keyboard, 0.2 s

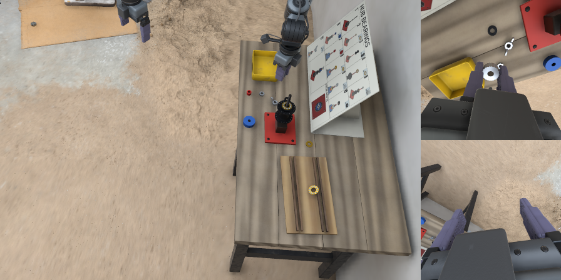R -197 1056 1097, 0 100 0, -72 0 70, 94. L 312 1213 1061, 1 100 0, -61 0 -79, 27. Base. Camera 2153, 4 84 54, 100 -5 0

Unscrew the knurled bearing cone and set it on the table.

L> a1 f40 w7 e16 x27
